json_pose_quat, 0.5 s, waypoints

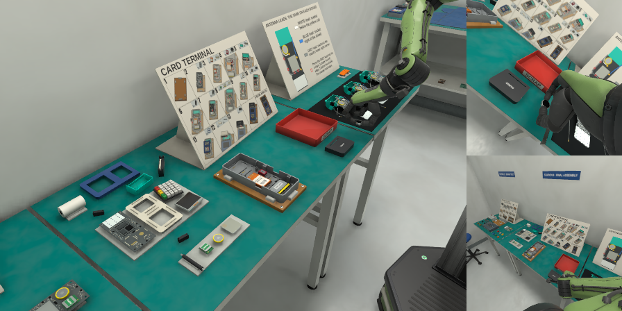R 215 -442 869, 0 -1 -100, 32 -95 1, 7, tips 18 31 106, 18 61 108, 7 45 64, -10 42 57. Base. Camera 1162 62 1443, -53 -62 -57, -76 65 0
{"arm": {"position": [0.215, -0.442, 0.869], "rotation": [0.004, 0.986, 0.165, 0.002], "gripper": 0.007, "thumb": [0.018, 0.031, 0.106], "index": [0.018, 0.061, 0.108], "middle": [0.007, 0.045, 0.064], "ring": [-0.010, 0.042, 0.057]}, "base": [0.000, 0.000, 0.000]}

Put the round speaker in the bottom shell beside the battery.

{"arm": {"gripper": 0.000, "thumb": [0.018, 0.033, 0.105], "index": [0.019, 0.057, 0.106]}, "base": [0.018, 0.000, 0.000]}
